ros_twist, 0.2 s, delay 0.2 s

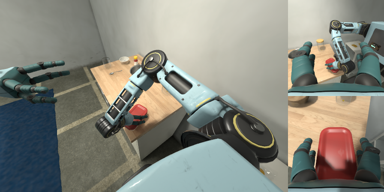R 399 -177 75, 27 -74 -62, -94 -34 0, 112, tips 19 -66 131, 19 66 131, -19 65 131, -19 -65 132. L 452 45 403, -35 -93 -10, -94 35 2, 112, tips 19 66 131, 19 -66 131, -19 -66 131, -19 66 131. Camera 119 -44 586, 54 -38 -75, -57 -82 0

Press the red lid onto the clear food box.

right_twist: {linear: {x: -0.036, y: 0.099, z: 0.154}, angular: {x: 0.00, y: 0.00, z: 0.00}}
right_gripper: {position: 0.112}
right_thumb: {thumb_x: 0.000, thumb_y: 0.000, thumb_z: 0.000}
right_index: {index_x: 0.000, index_y: 0.000, index_z: 0.000}
right_middle: {middle_x: 0.000, middle_y: 0.000, middle_z: 0.000}
right_ring: {ring_x: 0.000, ring_y: 0.000, ring_z: 0.000}
left_twist: {linear: {x: 0.000, y: -0.003, z: 0.000}, angular: {x: 0.00, y: 0.00, z: 0.00}}
left_gripper: {position: 0.112}
left_thumb: {thumb_x: 0.000, thumb_y: 0.000, thumb_z: 0.000}
left_index: {index_x: 0.000, index_y: 0.000, index_z: 0.000}
left_middle: {middle_x: 0.000, middle_y: 0.000, middle_z: 0.000}
left_ring: {ring_x: 0.000, ring_y: 0.000, ring_z: 0.000}
